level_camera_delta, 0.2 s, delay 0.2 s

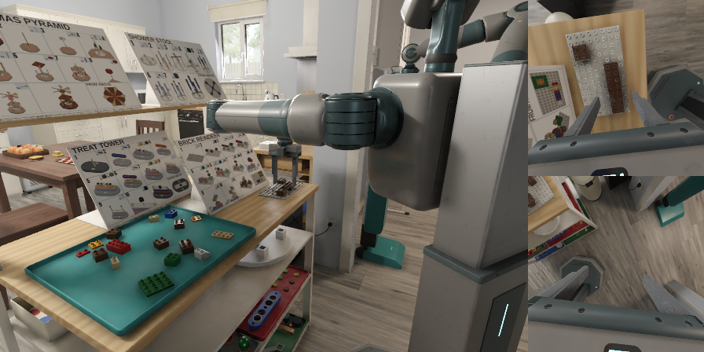R 583 154 1257, 0 100 0, 91 0 42, 128. L 83 402 1200, 0 100 0, 88 0 -47, 75. Base. Camera 458, 0 30 95, 100 1 0

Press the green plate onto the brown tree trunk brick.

R499500499500500500500 L444496404500507499500 B500500500
